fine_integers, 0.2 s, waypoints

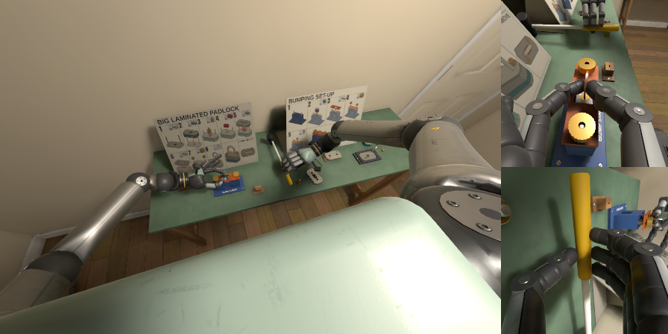R 462 -301 909, -9 85 -52, 3 53 85, 12, tips 0 -16 145, 23 14 146, 0 14 146, -23 13 146. L 483 -6 961, 1 -95 -31, -100 0 -4, 0, tips 0 10 145, 23 -91 138, 0 -6 147, -23 -90 138. Base. Head -16 58. Camera 121 -21 1600, 50 -15 -85, -28 -96 0
46177,-30136,90908,355,-26608,-14827,1186,0,-1580,14468,2303,1385,14557,0,1376,14631,-2303,1300,14594,48289,-580,96135,14244,-14589,10770,0,0,980,14455,2303,-9093,13798,0,-601,14700,-2303,-9012,13840,0,0,0,-2856,10209

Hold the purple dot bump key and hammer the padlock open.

46205,-28729,89307,587,-29200,-10385,91,0,532,13465,2303,313,14144,0,153,14130,-2303,201,14124,48326,-548,96127,14236,-14586,10780,0,0,746,14347,2303,-9085,13806,0,-114,14524,-2303,-9020,13832,18,-3,0,-2836,10194
